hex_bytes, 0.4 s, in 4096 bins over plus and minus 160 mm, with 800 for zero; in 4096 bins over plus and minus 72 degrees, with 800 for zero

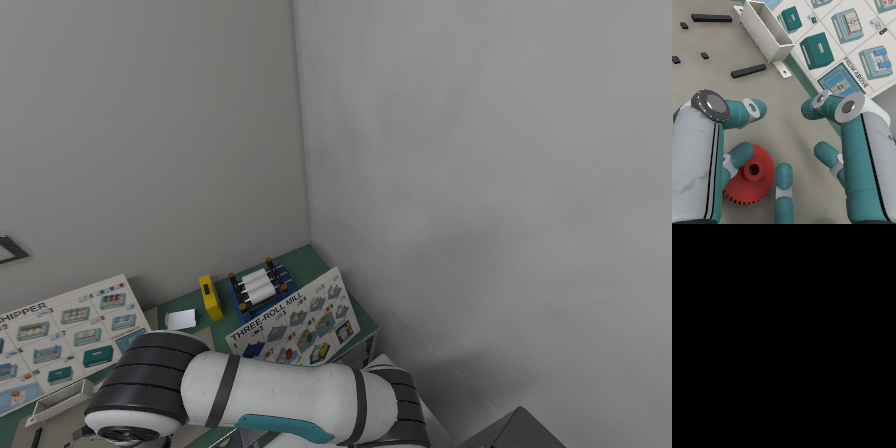R -608 811 205, -78 48 40, 57 28 77, 62, tips 0 -39 147, 37 -12 147, 23 32 147, -23 32 147, -37 -12 147. Base. Camera 905, 0 60 80, 100 0 0

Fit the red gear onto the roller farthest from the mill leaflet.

7DF7E680C80580A7F69B3800800800800800800800800800800800800800800800800800800
